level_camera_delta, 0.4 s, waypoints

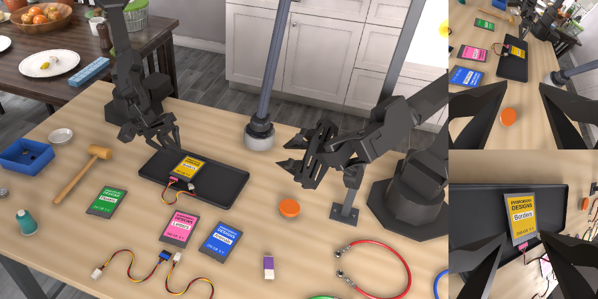R -148 690 783, 50 82 -29, 71 -57 -41, 45. L 136 539 594, -55 62 56, 43 -37 83, 43. Camera 1561, 0 66 75, 100 0 0

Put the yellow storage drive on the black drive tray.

R476443512499500500500 L500500500500500500500
